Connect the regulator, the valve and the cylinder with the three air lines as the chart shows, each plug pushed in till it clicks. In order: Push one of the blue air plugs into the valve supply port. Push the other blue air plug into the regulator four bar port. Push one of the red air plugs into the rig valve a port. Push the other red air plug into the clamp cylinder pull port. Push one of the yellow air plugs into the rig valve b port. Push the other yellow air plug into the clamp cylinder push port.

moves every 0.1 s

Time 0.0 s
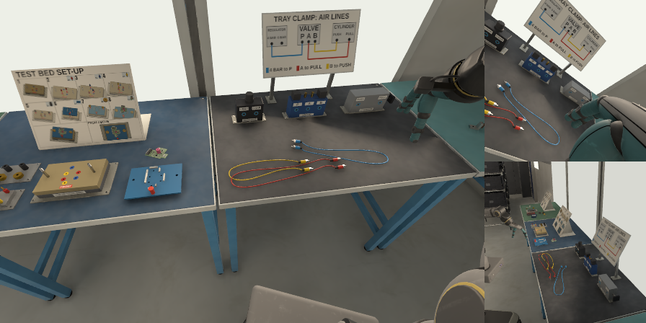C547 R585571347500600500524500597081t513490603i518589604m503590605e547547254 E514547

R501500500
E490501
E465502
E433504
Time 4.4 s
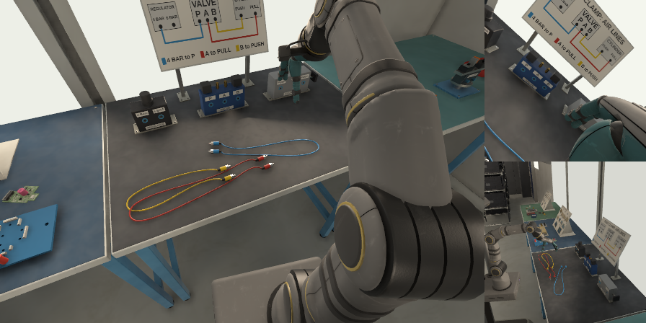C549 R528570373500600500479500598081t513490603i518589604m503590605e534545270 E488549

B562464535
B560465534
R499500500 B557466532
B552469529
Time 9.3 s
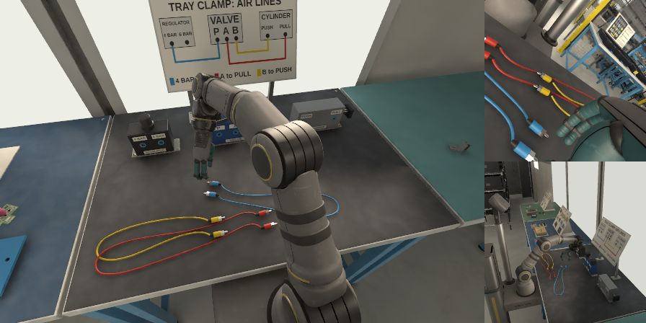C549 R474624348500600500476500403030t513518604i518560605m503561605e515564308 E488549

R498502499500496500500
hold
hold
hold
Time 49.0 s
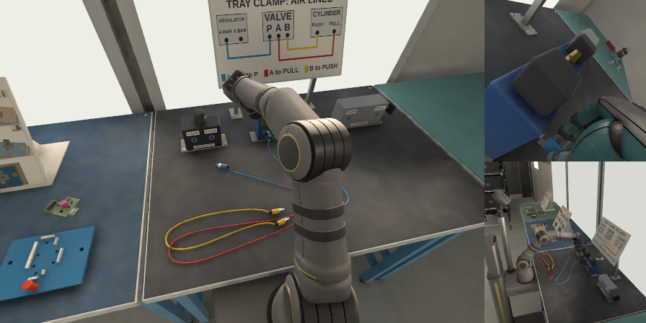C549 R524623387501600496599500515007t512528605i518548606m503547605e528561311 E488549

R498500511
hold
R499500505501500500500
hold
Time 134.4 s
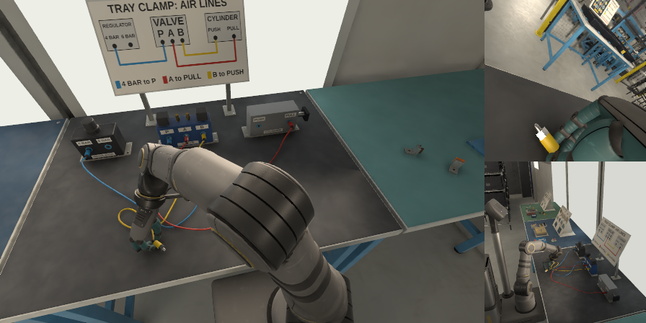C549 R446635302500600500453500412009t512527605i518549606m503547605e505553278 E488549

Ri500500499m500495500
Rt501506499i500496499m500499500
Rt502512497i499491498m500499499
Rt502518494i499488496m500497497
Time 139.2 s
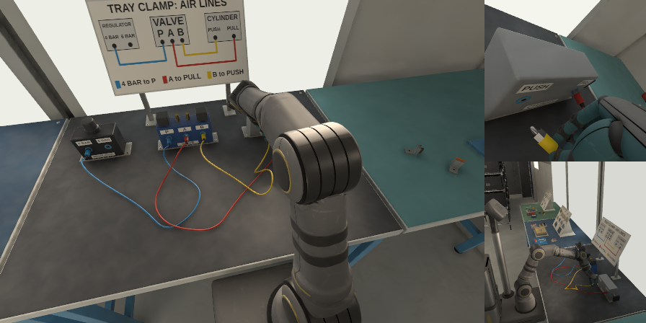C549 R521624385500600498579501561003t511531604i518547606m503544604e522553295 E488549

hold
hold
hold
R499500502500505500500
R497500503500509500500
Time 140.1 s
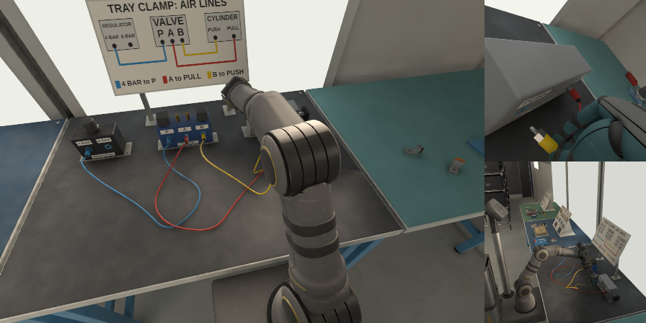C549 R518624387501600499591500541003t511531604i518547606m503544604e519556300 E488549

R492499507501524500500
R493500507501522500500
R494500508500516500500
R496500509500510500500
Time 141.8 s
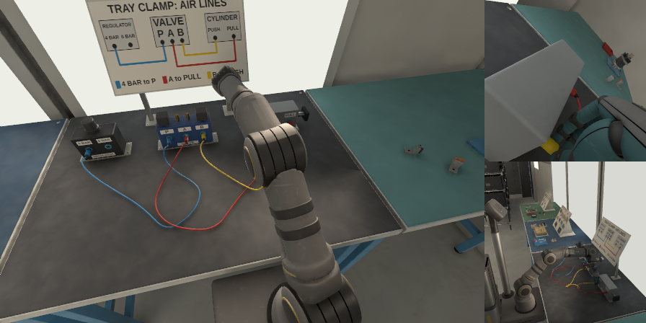C549 R515624392501600499599499513003t509532604i520547606m503545605e513568313 E488549

hold
R498499504
hold
hold
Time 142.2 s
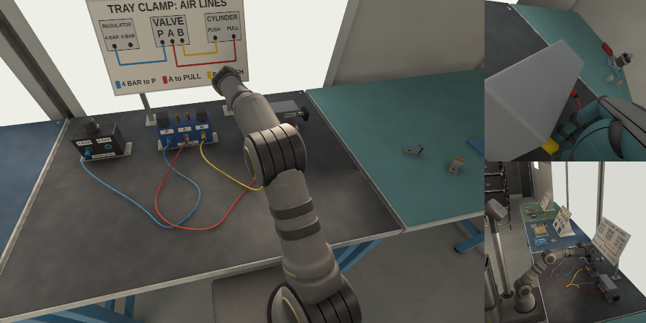C549 R515624392501600499599499513003t509532604i520547606m503545605e513568313 E488549

hold
R499500503
R500500501t505514495i497490496m500497498
Rt504501499i499500498m500505500
Rt504491500i499509499m500510500
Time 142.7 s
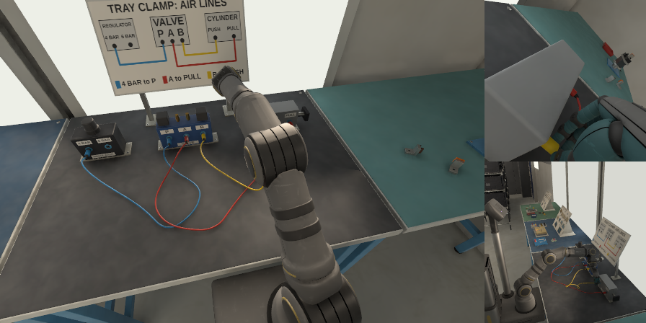C549 R515624392501600499599499513006t509530604i518549606m503548605e513568312 E488549

R500500499501497500500t504490500i500509499m500511500
R500501497501495500500t505490501i499508500
R501501494501494501500t501496500i499503500m500503500
R501501493500494501500t500499500
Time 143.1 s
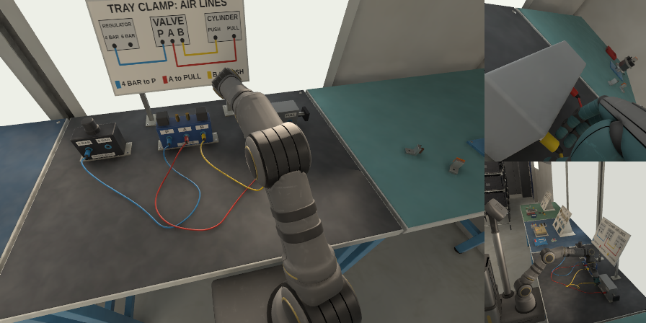C549 R515624391500600500598500518024t513521604i518557605m503557605e513565310 E488549

hold
R501500497500497500500
R501500499
hold
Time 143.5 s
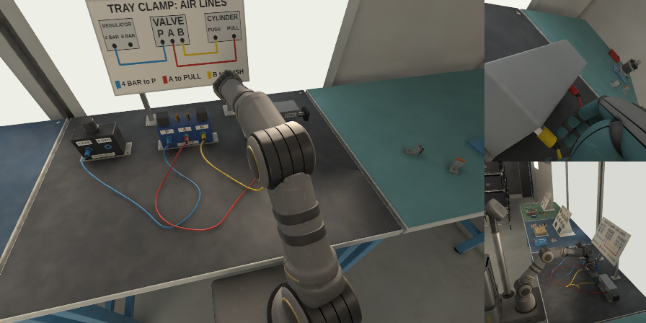C549 R515624390500600500598500521024t513521604i517557605m503557605e514563308 E488549

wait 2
Rt500505500i500496500m500496500
hold
R500499501i500496500m500496500
Rt500504500i500496500m500496500
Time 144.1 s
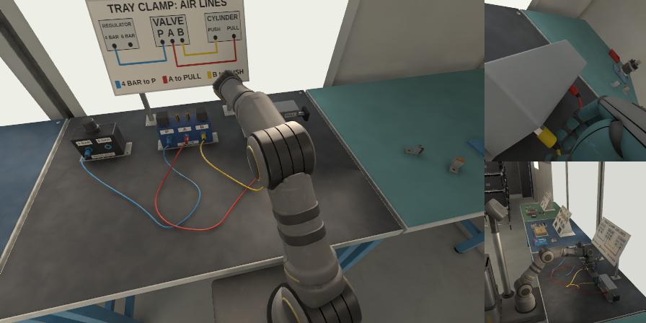C549 R515624390500600500598500521016t513525604i517554605m503553605e514563308 E488549

Rt500504500i500496500m500496500
Ri500496500m500496500
R501500500t500504500i500495500m500496500
Rt499504500i501500500m500496500
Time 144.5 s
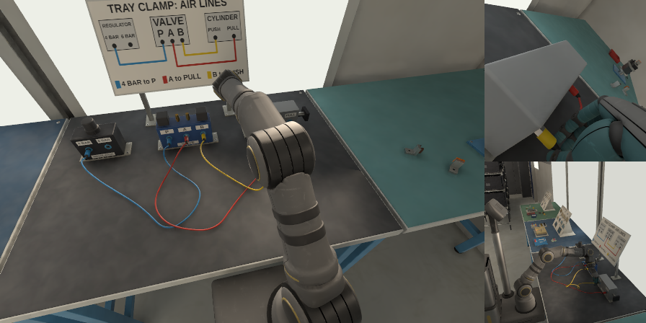C549 R515624390500600500598500521008t513529605i517550606m503549605e514564308 E488549

Rt500505500i500501500m500496500
Rt500505500m500495501
Rt500506500m500495501
Rt500506500m500495500
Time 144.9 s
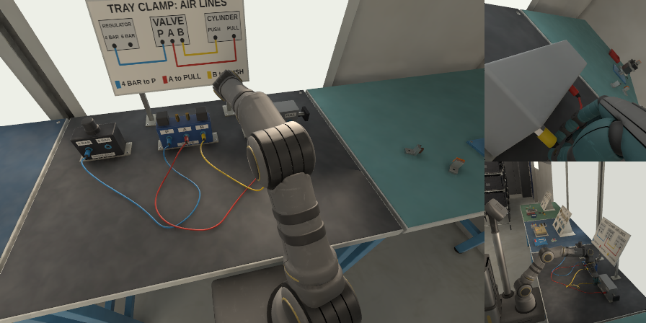C549 R515624390500600500598500521003t513532605i517552606m503543606e514564308 E488549

Rt500507499m501494499
Rt500508498i500496499m501496498
Rt501510496i500493498m501495497
R500500501t501511496
R499499501
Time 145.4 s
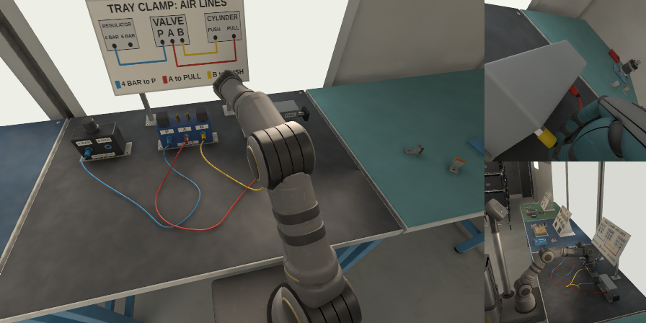C549 R515624390500600500598500521000t512533605i517550606m504543606e514564308 E488549

R498498502
R496498503t501512496i500494498m500494497
R495498504t501513496i500492498
R495499506t502515495i500491497m500493497
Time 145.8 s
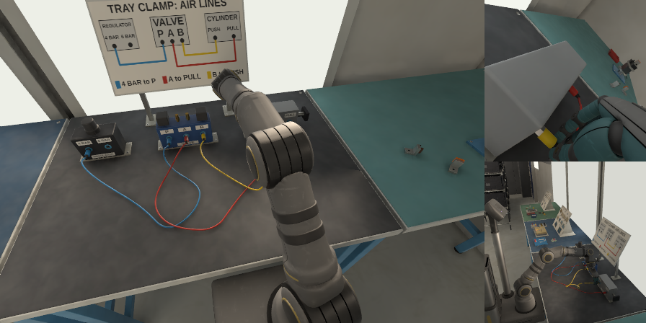C549 R515624390500600500598500521000t512534605i517551606m503543606e514564309 E488549

R495499508t502516495i500490497
R495500509t502518493i500489496m501493496
R495501510t503520492i500487495m502493496
R496500509
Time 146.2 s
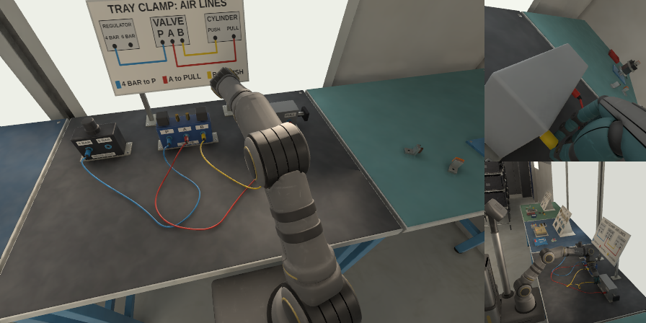C549 R513624392500600500598500521000t512534605i518552606m503542606e513566311 E488549

R496501508t503519493m501492496
R497500505
R497500503
R498500502
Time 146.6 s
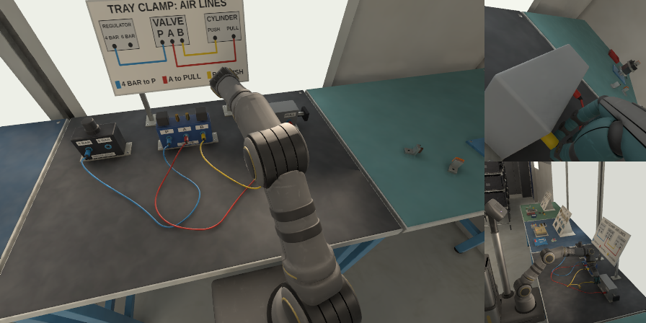C549 R513624392501600500598500521000t511535605i519552606m502542606e513566311 E488549

hold
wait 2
R498500501
Rt503511496i499491497m501498498
R498500500t502495499i499501499m501512501
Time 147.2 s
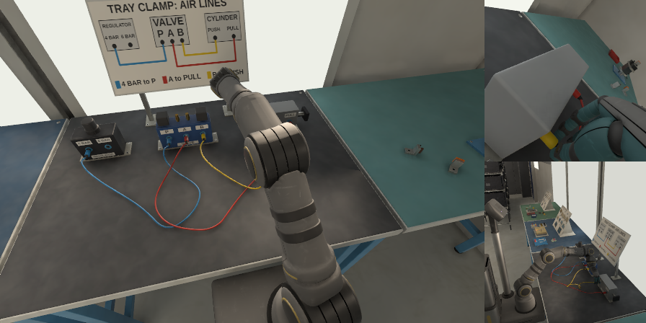C549 R513624392500600500598500521000t511535605i519553606m502542606e513566310 E488549

R499500499t501485499i499507499m500516499
Rt501482499i499506499
R500499498t500487500i500506500m501512499
R502490495i500503500m501505500
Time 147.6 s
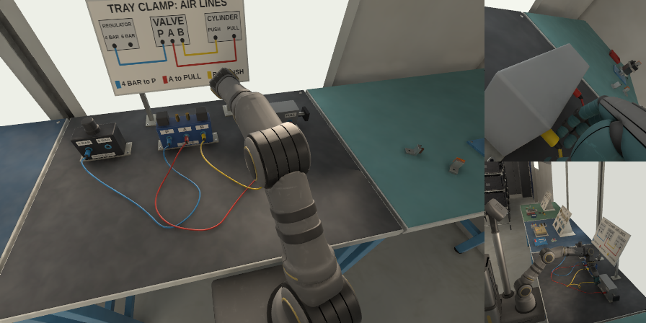C549 R513624391500600500598500521027t513520604i518560605m503558605e513565309 E488549

R503481489500499500500t500499500i500501500
R506478475500495500500i500499500
R509480462500489500500
R511484451500480500500
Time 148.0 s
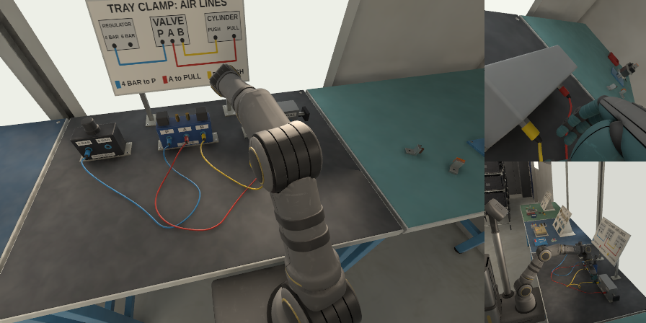C549 R515618385500600501597500526030t513519604i518560605m503561605e516559302 E488549

R512485448499472500500
R511485450499465500500
R510484456499462500500
R508485463499464500500
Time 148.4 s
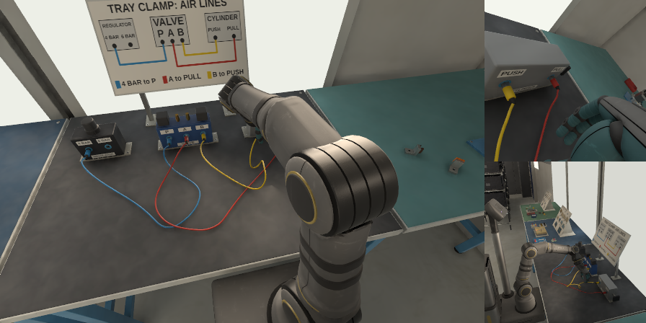C549 R518613370500600501582500557030t513519604i518560605m503561605e526548281 E488549

R507486471499468500500
R505489479499476500500
R504492486500483500500
hold
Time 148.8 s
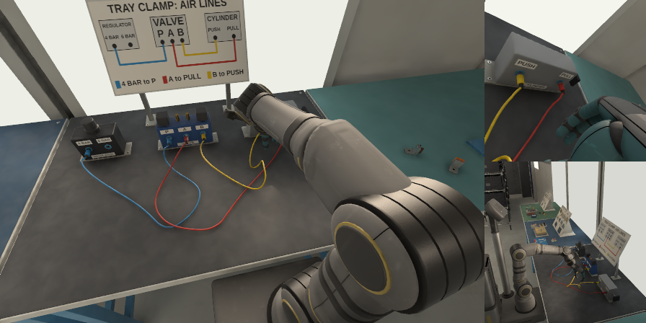C549 R520609362500600501561500579030t513519604i518560605m503561605e534546268 E488549

R501498497
hold
hold
hold
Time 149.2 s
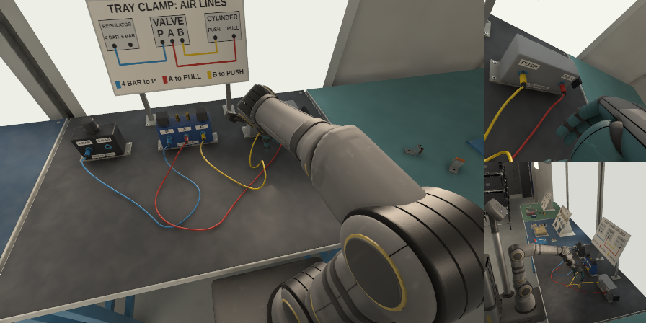C549 R520609361500600501559499581030t513519604i518560605m503561605e535546266 E488549

hold
hold
hold
hold
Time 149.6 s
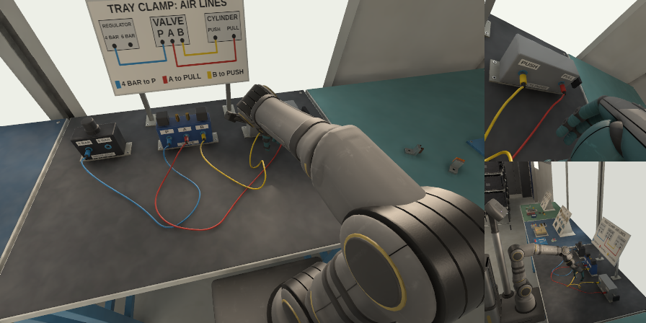C549 R520609361500600501559499581030t513519604i518560605m503561605e535546266 E488549

hold
hold
hold
hold
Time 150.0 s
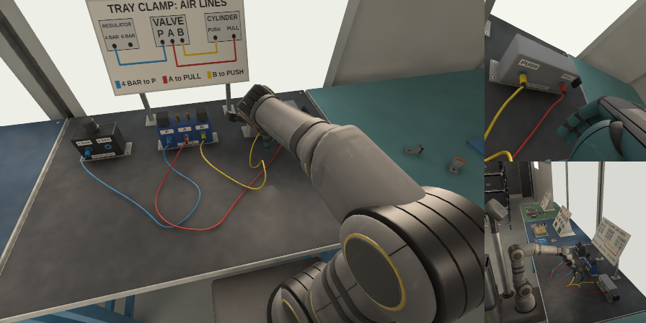C549 R520609361500600501559499581030t513519604i518560605m503561605e535546266 E488549

done
